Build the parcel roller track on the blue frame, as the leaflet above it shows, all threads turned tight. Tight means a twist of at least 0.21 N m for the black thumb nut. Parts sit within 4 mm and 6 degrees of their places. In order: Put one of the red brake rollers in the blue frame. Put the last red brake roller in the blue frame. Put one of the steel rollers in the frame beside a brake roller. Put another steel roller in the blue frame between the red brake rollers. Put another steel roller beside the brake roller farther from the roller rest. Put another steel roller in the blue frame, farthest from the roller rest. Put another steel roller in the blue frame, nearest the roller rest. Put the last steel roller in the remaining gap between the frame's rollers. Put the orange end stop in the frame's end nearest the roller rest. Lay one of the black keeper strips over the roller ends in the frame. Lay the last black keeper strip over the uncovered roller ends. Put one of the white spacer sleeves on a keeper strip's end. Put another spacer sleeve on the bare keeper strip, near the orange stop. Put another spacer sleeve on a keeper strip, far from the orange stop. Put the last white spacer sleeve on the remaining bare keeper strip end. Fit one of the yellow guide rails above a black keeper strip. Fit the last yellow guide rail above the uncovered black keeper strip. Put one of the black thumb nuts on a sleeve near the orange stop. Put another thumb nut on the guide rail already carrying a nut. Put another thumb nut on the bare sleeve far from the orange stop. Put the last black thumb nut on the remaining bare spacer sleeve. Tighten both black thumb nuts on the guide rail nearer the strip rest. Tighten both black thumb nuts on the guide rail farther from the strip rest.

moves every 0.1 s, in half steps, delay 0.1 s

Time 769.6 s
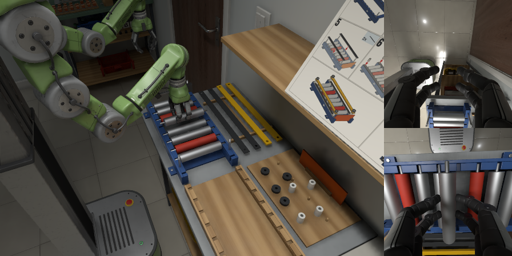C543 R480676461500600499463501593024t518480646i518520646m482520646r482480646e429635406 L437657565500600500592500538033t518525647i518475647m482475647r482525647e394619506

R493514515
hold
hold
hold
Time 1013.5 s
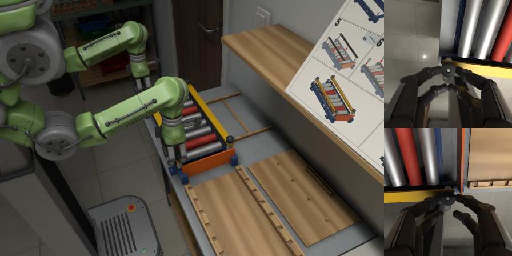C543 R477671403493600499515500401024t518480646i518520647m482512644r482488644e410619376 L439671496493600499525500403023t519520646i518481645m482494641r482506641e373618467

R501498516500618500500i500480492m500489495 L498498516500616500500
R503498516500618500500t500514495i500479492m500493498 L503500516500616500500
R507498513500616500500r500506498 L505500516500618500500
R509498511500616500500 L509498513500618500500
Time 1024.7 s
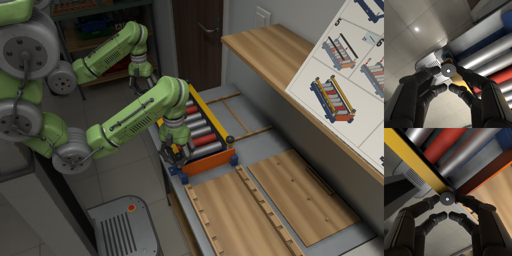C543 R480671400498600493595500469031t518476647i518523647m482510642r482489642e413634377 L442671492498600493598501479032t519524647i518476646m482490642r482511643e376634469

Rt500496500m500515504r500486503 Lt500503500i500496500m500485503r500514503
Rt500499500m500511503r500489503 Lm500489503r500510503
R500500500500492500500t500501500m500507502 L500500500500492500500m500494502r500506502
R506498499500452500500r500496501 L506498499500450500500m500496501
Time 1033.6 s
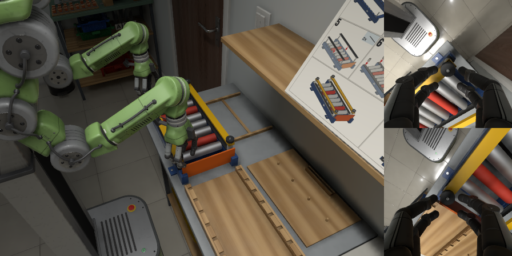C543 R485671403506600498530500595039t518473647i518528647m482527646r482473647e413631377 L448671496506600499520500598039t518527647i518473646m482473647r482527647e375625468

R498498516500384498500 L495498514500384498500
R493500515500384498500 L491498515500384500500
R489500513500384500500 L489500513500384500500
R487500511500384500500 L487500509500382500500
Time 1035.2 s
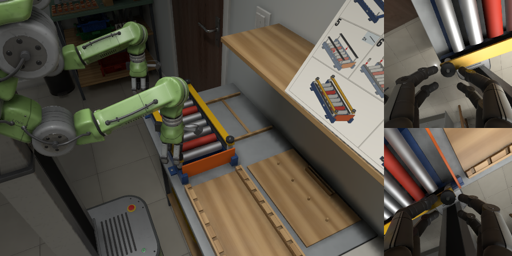C543 R477672404493600499509500400039t518473647i518528647m482527646r482473647e409615376 L439672496493600499520500402039t518527647i518473646m482473647r482527647e372615467

R505500486500392500500 L507500485500390500500e500490500
R503502492500432500500 L505502491500430500500
L502500498
R500500498
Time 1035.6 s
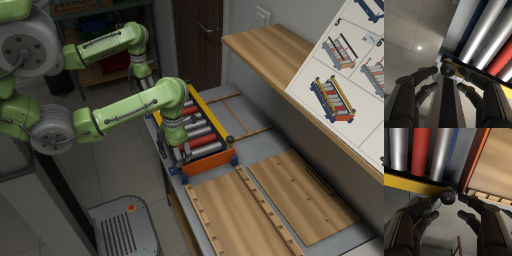C543 R478672401495600496567500425039t518473647i518528647m482527646r482473647e409613376 L440672493495600495574501433039t518527647i518473646m482473647r482527647e373613467

hold
Rt500503500i500497500m500498500r500503500 Lt500497500i500502500m500503500r500497500
Rt500508500i500491500m500492500r500509500 Lt500491500i500508500m500508500r500492500
Rt500504500i500497500m500498500r500502500 L498498500t500494500i500505500m500505500r500495500
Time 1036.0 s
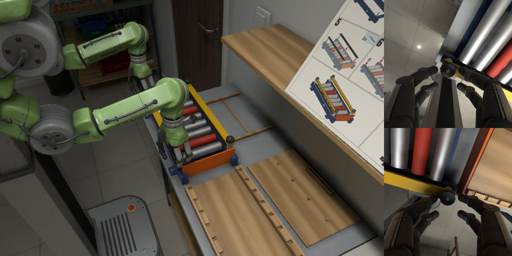C543 R478672401495600496566500425036t518474647i518526647m482526646r482474647e409613376 L440672493495600495574501433036t518526647i518474646m482474647r482526647e373613467

Rt500506498i500490497m500491497r500510497 Lt500494498i500509498m500509498r500491498
Rt500513495i500481493m500481493r500519493 Lt500488495i500518494m500519493r500481493
Rt500520492i500472488m500472489r500528488 Lt500481492i500527489m500527488r500473488
Ri500472488 Lt500480492i500527488m500522489r500478489
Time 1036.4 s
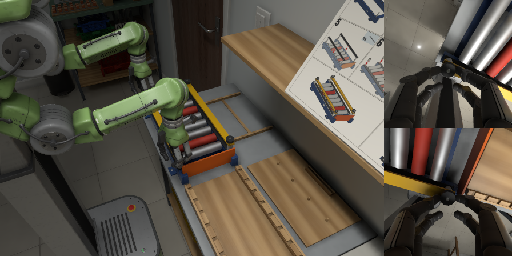C543 R478672401495600496566500425025t518479646i518520646m482511642r482490642e409613376 L440672493495600495574501433023t518519646i518481646m482490643r482510643e372613467

Rt500521492i500471487r500514494 Lt500479492i500528488m500514494r500486494
R498498500500506500500m500487494r500513494 L498498500500506498500r500486494
R496498504500544500500 L494498505500544498500
R493498511500586498500 L491500511500586500500i500528487m500514493r500486493
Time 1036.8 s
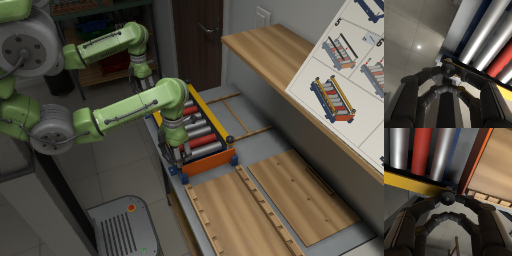C543 R478672401494600496561501421024t518480646i518520646m482506641r482495641e410613376 L440672493495600495570500428022t518519646i518481646m482494642r482505642e372614467

R493498515500604498500 L493500515500604500500
R497498514500608500500 L496500516500608500500t500481492i500526489m500512494r500488494e502526502
R501498514500608500500 L499500516500608500500t500482492i500525489m500511494r500489494e502530502
R503498516500608500500 L501498516500608500500t500482493m500511495
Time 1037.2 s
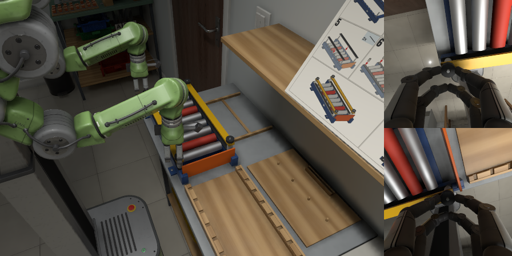C543 R477672404494600501488500401023t518480646i518519646m482506641r482495641e410621376 L439672497493600500499500400022t518519646i518481646m482494642r482505642e373619467

R507498513500608502500 L505498516500608500500i500524490r500490495
R509500511500608502500 L507500513502608500500
R511500509498610500500 L511500511502608500500
R513498507498608500500e502504500 L513500509500608500500t500483493i500523490m500510495
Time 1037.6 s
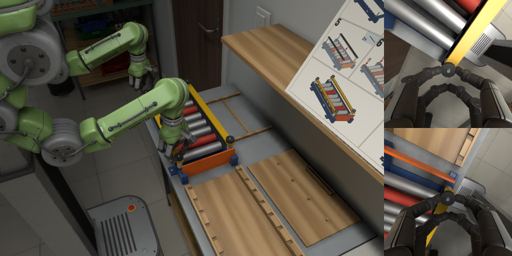C543 R478672407496600506419500441023t518481646i518519646m482506641r482495641e411627377 L440672500496600505426500432022t518519646i518481646m482494642r482505642e373624468

R514498505500608500500 L515500507500608500500i500522491m500509495r500491495
R514498501500608500500 L514500503500608500500r500491496
R516498497500608500500 L516498499500608500500m500509496
R516498495500608500500 L516500497500608500500
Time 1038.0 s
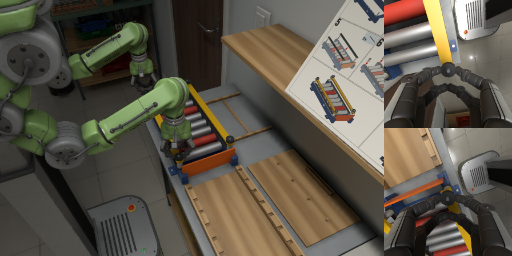C543 R482672408501600507402500519023t518481646i518519646m482506641r482495641e412630377 L444672501501600507400500508022t519519646i518481646m482494642r482506642e375628468

R513498491500608500500 L513500493500608500500
R511498489500608500500 L511498491500608500500
R509498487500610500500 L511500489500610500500
R505498486500610500500e502500500 L507500487500610500500
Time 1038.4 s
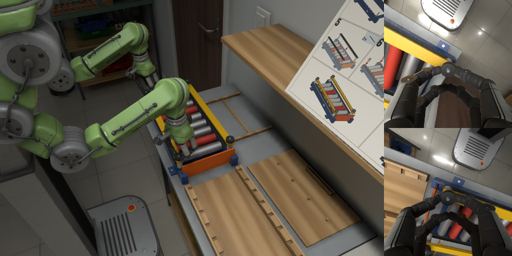C543 R485672406506600504447500585023t518481646i518520646m482506641r482495641e413634377 L447672499505600504438500578022t519519646i518481646m482494642r482506642e376631469

R502498484498608500500 L505498486500608500500
R499498484498600500500 L501498486500600500500
R499498490500564500500 L499498490500564500500
L498500496500524500500
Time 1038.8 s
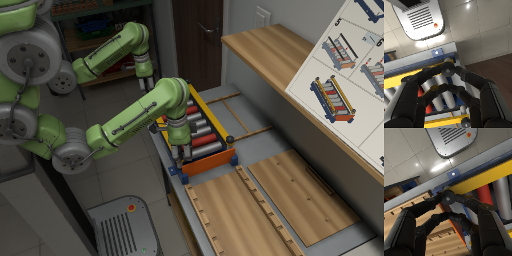C543 R486672403507600498519500598022t518482646i518519646m482506641r482495641e413634377 L448672496507600500507500600022t520519646i518481646m482494642r482506642e376633469

Lt499485494i501522491m500508496r500492496
R498498500
Rt501518492i499472488m500488494
hold
Li501522491
Li502522491
Li502522491
Ri499473488r500512494 Li502522491
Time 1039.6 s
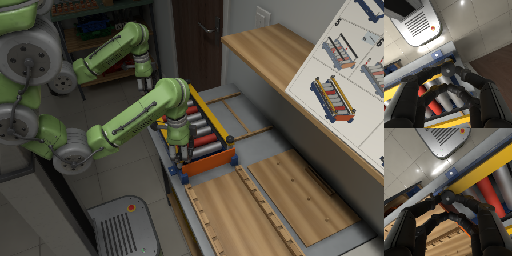C543 R486672403507600498522500597022t518481646i518519646m482506641r482495641e414634377 L448672496506600499511500599023t520519646i518480646m482494642r482506642e376633469

Ri499473488 Li502522491
Ri499473488 Li502522491
Rt500510496i499485495m500494497r500506497 Lt499492497i501512496m500504498r500496498
Rt500499500i500499500m500499500r500501500 Lt500499500i500501500m500501500r500499500
Ri500501500m500501500r500499500 Lt500501500i500499500m500499500r500501500
Rt500499500i500501500m500501500r500499500 Lt500502500i500499500m500498500r500502500
Rt500499500i500502500m500502500r500498500 Lt500502500i500499500m500498500r500502500
Rt500498500i500502500m500502500r500498500 Lt500503500i500498500m500497500r500503500
Rt501491500i500509500m500514503r500485503 Lt499508500i500492500m500486502r500515502
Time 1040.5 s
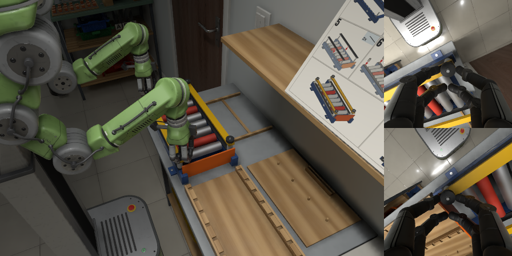C543 R486672403507600498523500597028t517478646i518522646m482509642r482492642e414634377 L448672496506600499512500599029t520522647i518477647m482491643r482509643e376633469

Rt501491500i500509500m500518504r500481504 Lt499509500i500490500m500482503r500519503
Ri500506500m500517503r500483503 Lt499506500i500493500m500483503r500517503
Rt500498500m500511502r500489502 Li500498500r500510502
Lm500494501r500505501
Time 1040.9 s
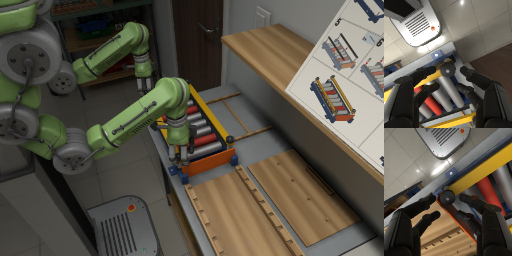C543 R486672403507600498523500597045t518470646i518530647m482527646r482473646e414634377 L448672496506600499512500599046t519531647i518469647m482473646r482528646e376633469

Rm500503501r500497501
Rr500498500
hold
Rm500501500 Lr500501500
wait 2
R498500504500466500500t500505500i500495500m500494500r500505500 L498500502500472500500t500494500i500506500m500505500r500495500
R499500510500438500500t500511500i500489500m500488500r500511500 L499500506500448500500t500489500i500512500m500511500r500489500
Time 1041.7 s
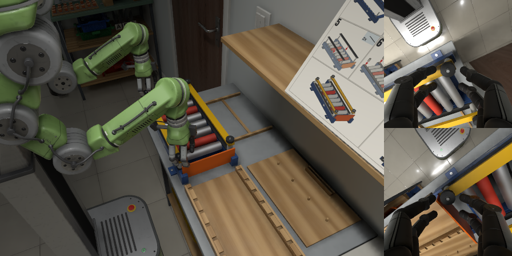C543 R486672403507600499519500598044t518470646i518530647m482530647r482470646e413634377 L448672496506600500509500600045t519530647i518470647m482470646r482530646e376633469

R499500508500454500500t500512500i500488500m500488500r500512500 L498500504500462500500t500488500i500512500m500511500r500489500
Rt500505500i500496500m500496500r500504500 L498498502500486498500t500498499i500502499m500504500r500496500
R498498500t500507497i500490496m500490496r500510496 Lt500492497i500512496m500510497r500490497
Rt500518492i500474488m500476489r500524489 L498500500500500500500t500481492i500527488m500524489r500476489
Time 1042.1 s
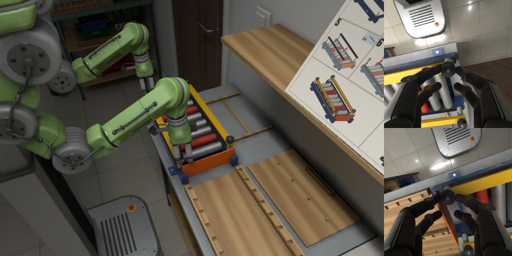C543 R486672404507600500492500600027t518479647i518522647m482519646r482480646e413633377 L448672497507600501486500599027t519521646i518479647m482480646r482520646e376632469

Rt500528486i500461478m500464479r500536480 Lt500472486i500539478m500536479r500464479
R498498498500502500500t500528486i500461478m500472483 L498498498500504500500t500472486i500540477m500529483
R496498496500520500500t500530485i500459477m500476486r500524486 L498498496500516500500t500471486i500540477m500522487r500477487
R495496494500540500500i500460477 L497498494500530500500t500472486i500539478m500521488r500478488
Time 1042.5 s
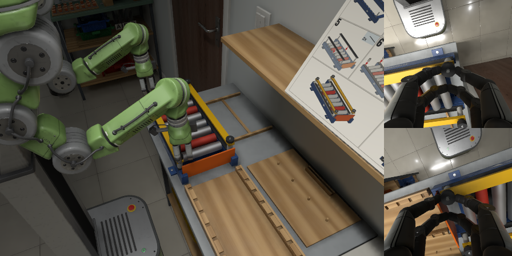C543 R486672404507600500495500600023t518481646i518519646m482505640r482495640e413634377 L448672497507600501489500599021t519518645i518481646m482495640r482505640e376633469

R497496492500550500500t500529486i500461478r500523487 L497498494500536500500t499473487i500538479m500520489r500479489
R497498492500550500500t501528486i500462479m500477486r500522487 L497498492500538500500t499474488i500537480m500520489r500480489
R495498492500550500500t501526487i500464480m500479487r500521487 L497498492500538500500t499475489i500536481m500519490r500482490
R495498492500552500500t501525489i500465482m500480489r500520489 L495498494500538500500t499476489i500535482m500518490r500483490
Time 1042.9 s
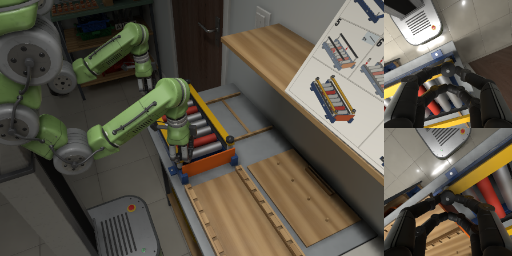C543 R486672402506600498531500595021t518481645i518518645m482505641r482495641e414635377 L448672496507600499515500599021t520518646i518481646m482495641r482505641e376633469

R495498492500552500500i500466482m500481489r500519489 L495498494500538500500i500533483m500517491r500484491
R493498493500548500500t501524489i500467483r500518490 L497498494500536500500t498477490i500533484m500515492r500485492
R496498496500530500500i500467484m500482490 L498498496500524500500t498478490i501532484r500486492
Rt501522490i500468485m500483491r500516491 Lt498478491i501532485m500514493r500486493
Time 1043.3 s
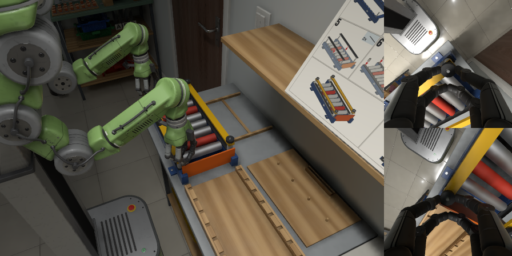C543 R485672401505600496562500579021t517481646i518519646m482505641r482495641e414636378 L448672495506600497539500592022t520519646i518481646m482494641r482505641e376634469

Ri500469485m500484491 Lt498479491i501531485r500487493
Rt501522491i500470486m500485492r500515493 Li501531486
R498498498500504500500t501521491r500514493e496494498 Lt499484494i501524490m500510495r500490495
R496498498500518500500i499471486m500486492e496492498 Lt499494499i500508498m500504499r500496499
